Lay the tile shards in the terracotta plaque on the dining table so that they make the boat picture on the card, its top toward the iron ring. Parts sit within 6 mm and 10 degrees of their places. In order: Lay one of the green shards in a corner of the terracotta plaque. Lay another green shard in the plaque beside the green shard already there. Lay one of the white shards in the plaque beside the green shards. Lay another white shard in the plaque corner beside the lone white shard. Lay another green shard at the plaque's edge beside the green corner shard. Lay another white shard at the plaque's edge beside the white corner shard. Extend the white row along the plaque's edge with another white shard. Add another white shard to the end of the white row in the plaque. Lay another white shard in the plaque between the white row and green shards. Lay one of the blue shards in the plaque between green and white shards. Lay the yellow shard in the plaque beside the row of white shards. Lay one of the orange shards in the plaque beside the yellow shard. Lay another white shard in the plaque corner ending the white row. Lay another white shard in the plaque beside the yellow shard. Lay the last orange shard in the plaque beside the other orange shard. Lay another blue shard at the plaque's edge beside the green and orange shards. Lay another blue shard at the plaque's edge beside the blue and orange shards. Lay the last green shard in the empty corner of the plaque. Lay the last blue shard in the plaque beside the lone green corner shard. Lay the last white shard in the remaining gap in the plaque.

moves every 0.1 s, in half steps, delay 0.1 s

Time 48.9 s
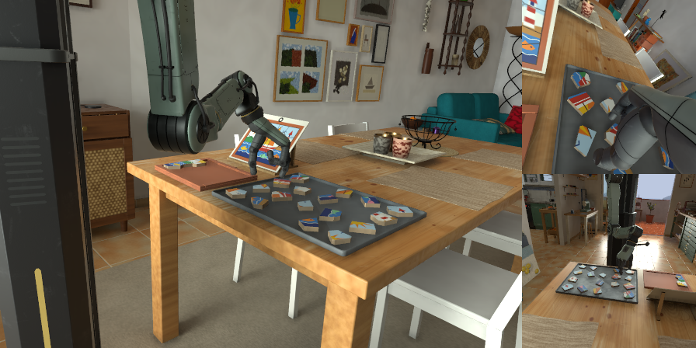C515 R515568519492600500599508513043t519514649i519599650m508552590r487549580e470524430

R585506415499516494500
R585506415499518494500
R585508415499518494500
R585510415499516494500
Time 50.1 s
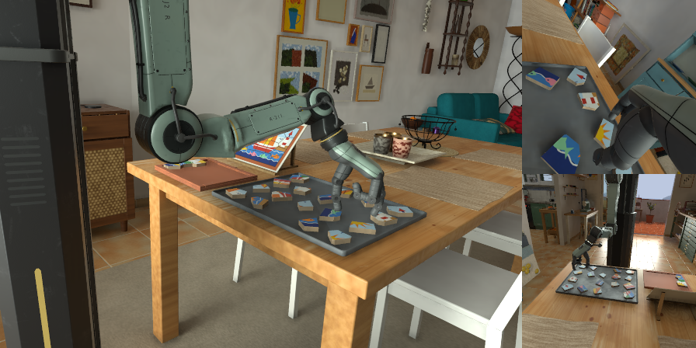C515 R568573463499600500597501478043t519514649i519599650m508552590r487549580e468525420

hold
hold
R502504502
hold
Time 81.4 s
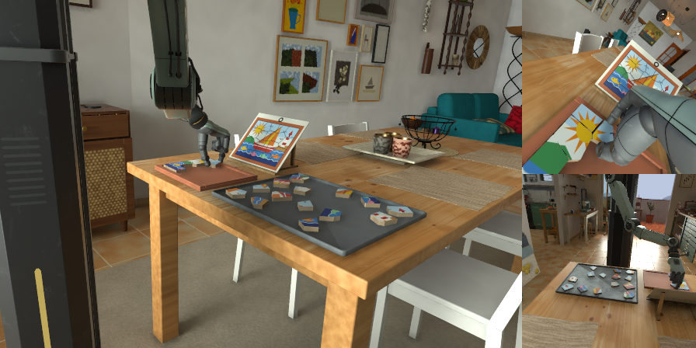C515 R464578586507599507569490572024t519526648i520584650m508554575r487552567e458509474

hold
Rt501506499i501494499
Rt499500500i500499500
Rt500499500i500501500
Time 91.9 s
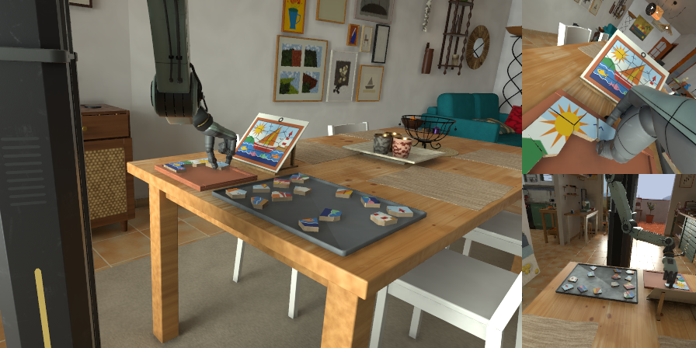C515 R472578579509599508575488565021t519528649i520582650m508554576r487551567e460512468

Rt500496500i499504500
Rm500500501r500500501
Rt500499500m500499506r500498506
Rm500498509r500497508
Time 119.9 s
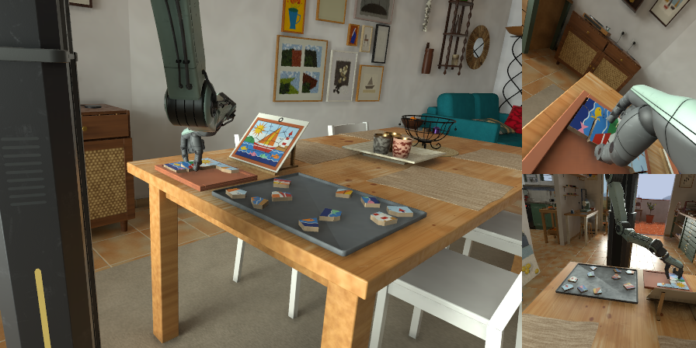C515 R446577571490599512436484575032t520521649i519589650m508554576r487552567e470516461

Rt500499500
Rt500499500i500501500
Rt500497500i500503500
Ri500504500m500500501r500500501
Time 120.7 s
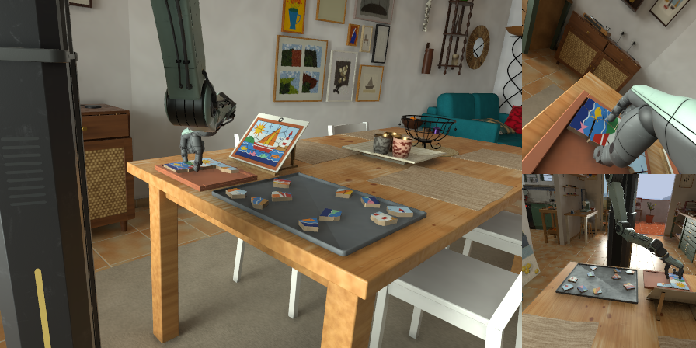C515 R446577571490599512436484575037t519518649i519594650m508554583r487550573e470516461

R508488499498502500500m500499506
R521480492498506500500m500499505r500498505
R540476487500510500500t500500501
R565478479498514498500
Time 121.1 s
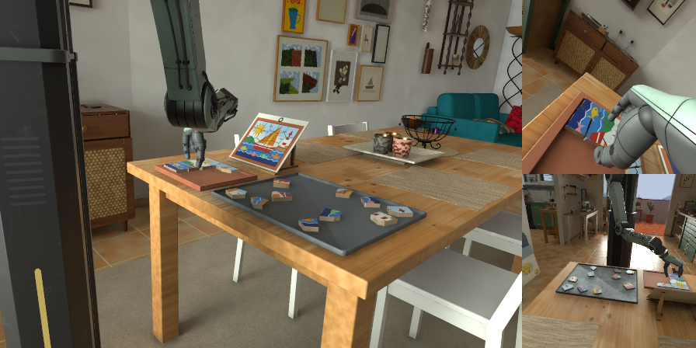C515 R450572570491599512439485578037t519517648i519594650m508553589r487548579e471517457

R585484472496518499500
R598490466496522499500
R609494462496526499500
R613496461496526499500
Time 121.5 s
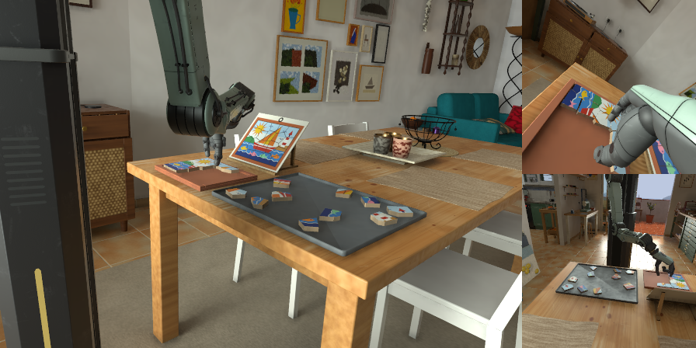C515 R471569562494599511453487587037t519518649i519594650m508553589r487548580e474520449

R614498463495526497500
R614500463495526497500
R614502463495526497500
R614502463495526497500
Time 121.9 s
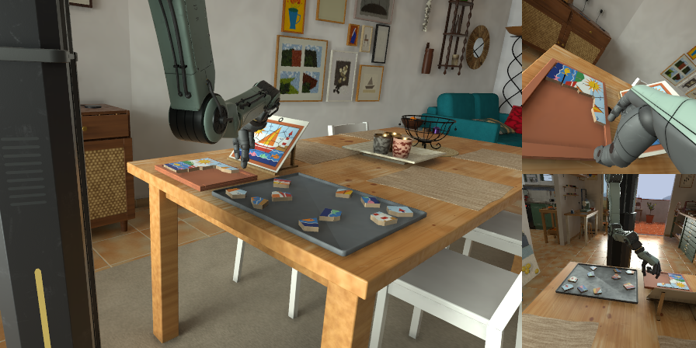C515 R493568554496599510469489594037t519518649i519594650m508553589r487548580e477521444

R614502463495526497500
R614506463494528499500
R615506463494528499500
R615506463496526499500
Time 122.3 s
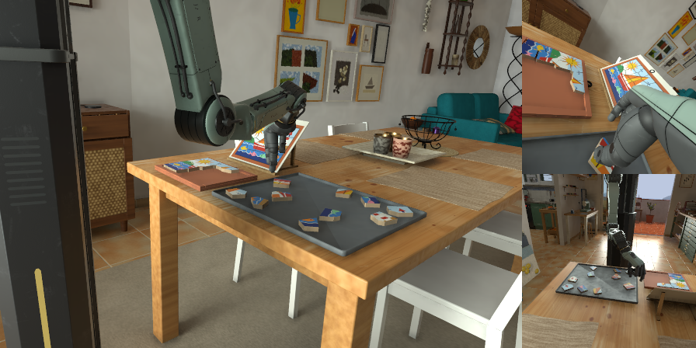C515 R521568544499600507491493599037t519518649i519594650m508553589r487548580e482521441

R615508463496526499500
R614510463494526499500
R614512463494526499500
R615514463496526499500
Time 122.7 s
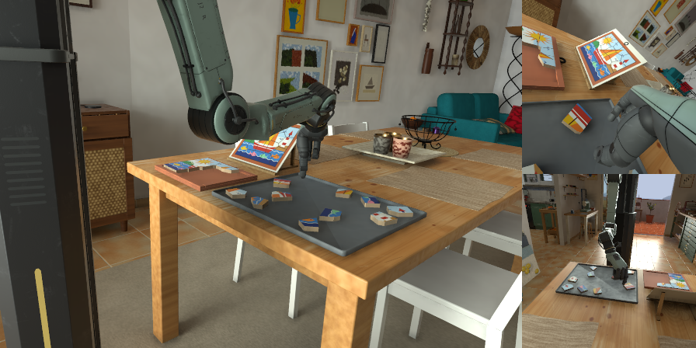C515 R542569536499600504509496600037t519518649i519594650m508553589r487548580e487520442

R612518465496526499500
R598520470496522499500
R579518475496518499500
R554516483496512499500
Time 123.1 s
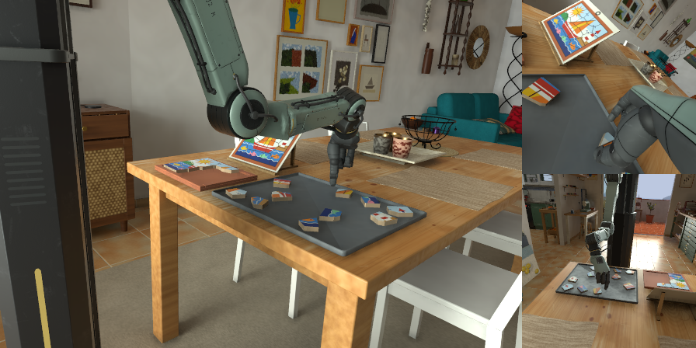C515 R567572527499600501528499596037t519518649i519594650m508553589r487548580e498517444

R533512493498508498500
R518510497
hold
hold
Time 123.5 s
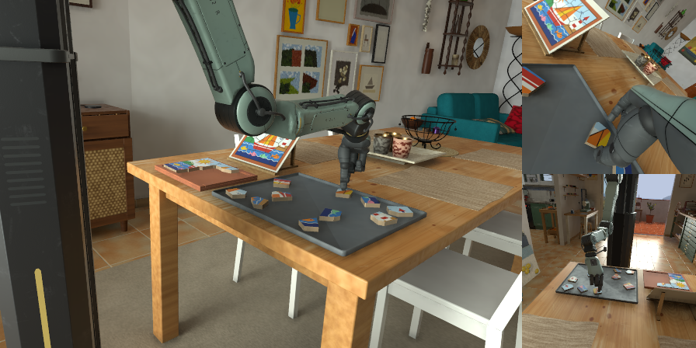C515 R571573525500600500531500595037t519518649i519594650m508553589r487548580e500516444

hold
R503508506
R503514508
R505518505
R505522503
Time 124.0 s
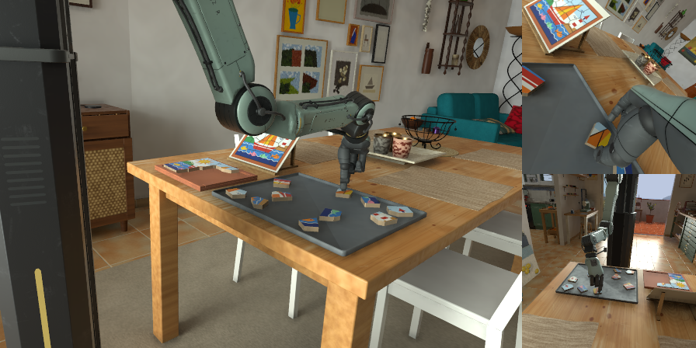C515 R571574526500600500531500595037t519518649i519594650m508553589r487548580e500516445

R502524502
R502524502t500501500i500499500
R502522502t500504499i500496500m500500499r500500499
R502516502t500501500i500499500m500500501r500501500
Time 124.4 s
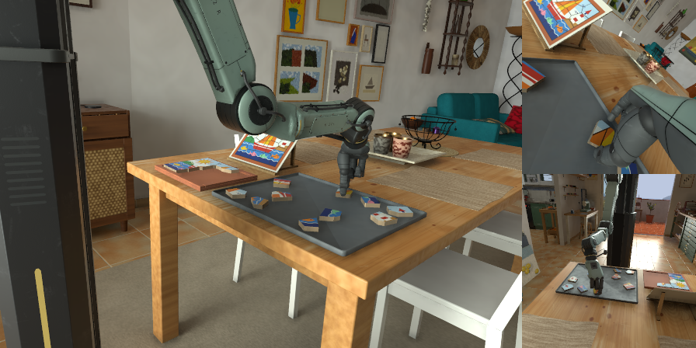C515 R571578526500600500531500595037t519518649i519594650m508553589r487548580e501516445

Rm500500501
Rt500499500m500500501r500500501
Rt500502500i500498500
Rt500505500i500494500
Rt500508500i500491500
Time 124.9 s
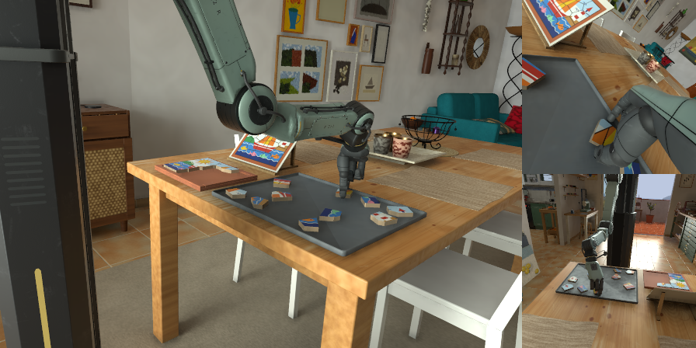C515 R571580526500600500531500595033t519520649i519592650m508553590r487548580e501515445

Rt500505500i500495500
Rt500500499i500499500
Rt500503499i500496499m500500499r500500499
Rt500508499i501491499m500499496r500500496
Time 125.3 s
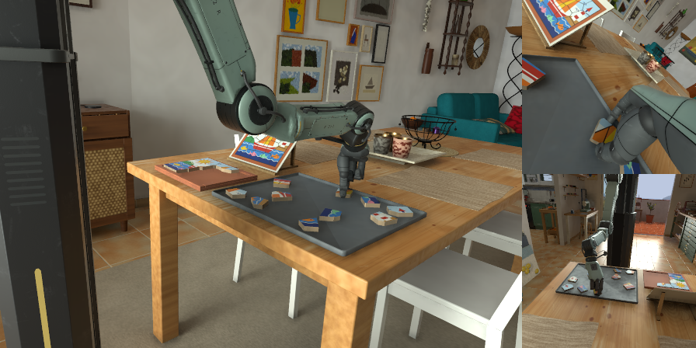C515 R571580526500600500531500595028t519523649i519588650m508552590r487548580e501516445

Rt501511499i502489498
Rm500500496r500500496
Rt501512498i501489498m500500496r500500497
Rm500500496r500500497
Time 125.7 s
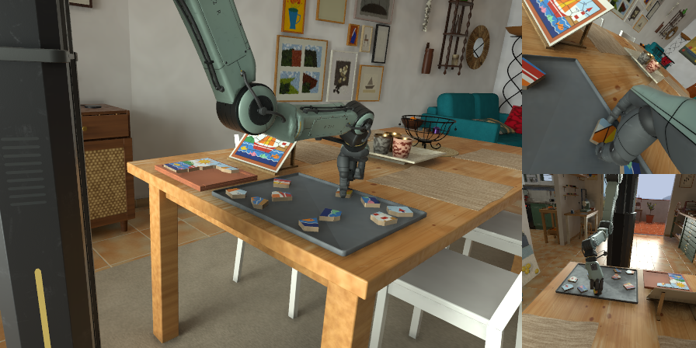C515 R571580526500600500531500595026t520524649i520586650m508552586r487548576e501516445

Rm500500496r500500497
Rm500500496r500501497
hold
R502494502m500500496r500501497
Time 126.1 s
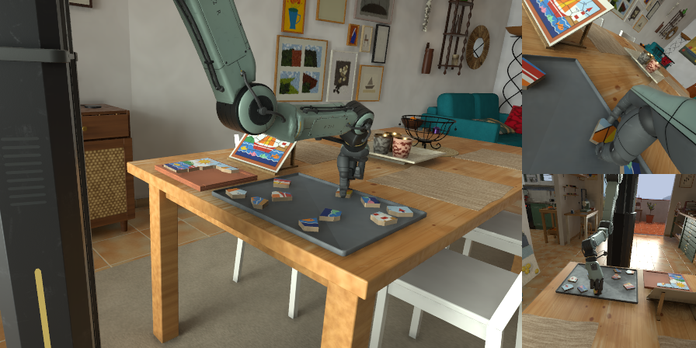C515 R571580526500600500531500595026t520524649i519586650m508552580r487549572e501515445

R496484503
R479474509502502500500m500501497r500501497
R459470519502504500500
R436470529502508498500
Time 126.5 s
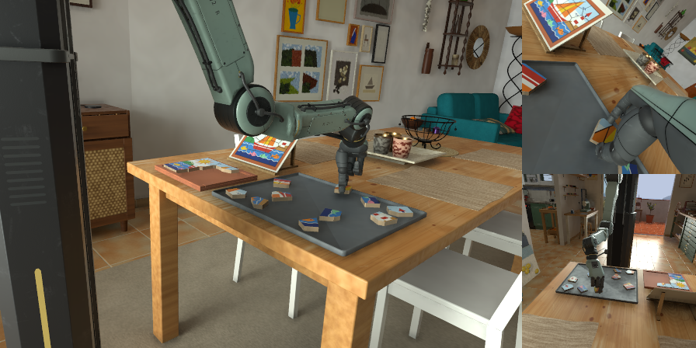C515 R569576527500600501532499595026t520524649i519586650m508552577r487550569e499517444

R414478534504510499500m500501499r500502499
R397486541504512499500
R388494545504514499500
R382498548506514499500
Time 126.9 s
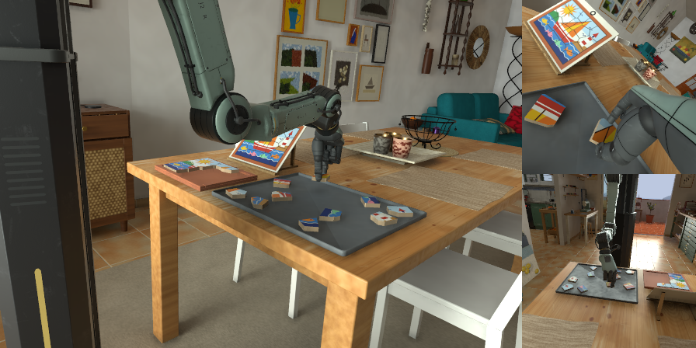C515 R551570535502600503539497592027t520524649i519586650m508554575r487552567e487521441

R382500548506514499500
R382500548506514499500
R382502548506514497500
R384504547504514497500
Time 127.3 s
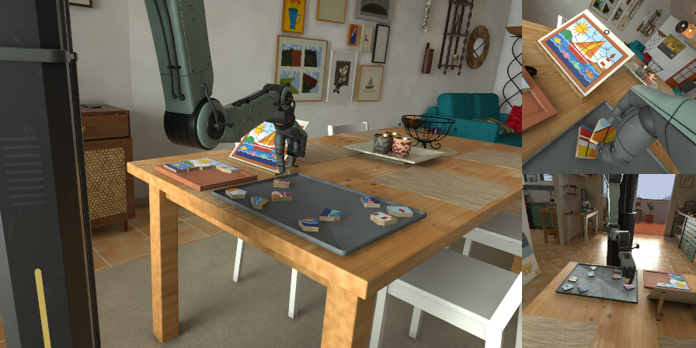C515 R521569547505600507550492586027t520524649i519586650m508554575r487552567e474523437

R384506547506514499500
R382508548506514499500
R382510548504514499500
R382512548504514499500
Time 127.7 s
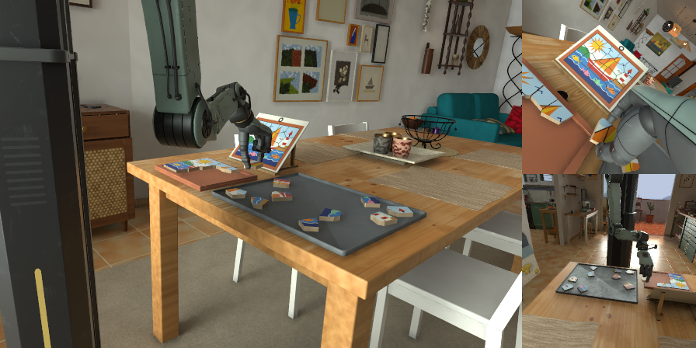C515 R494569557508599510559487579027t520524649i519586650m508554575r487552567e468523442

R384514547504514499500
R399512541504512499500
R420510533504510499500
R447510523502506500500
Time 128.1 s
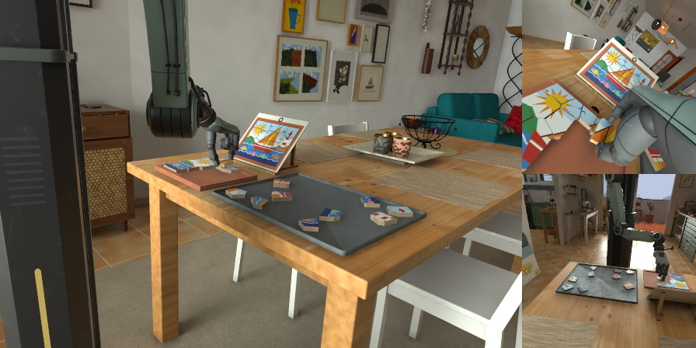C515 R470572567511599512567484573027t520524649i519586650m508554575r487552567e461519452

R468508513
R487504506500502502500
hold
hold
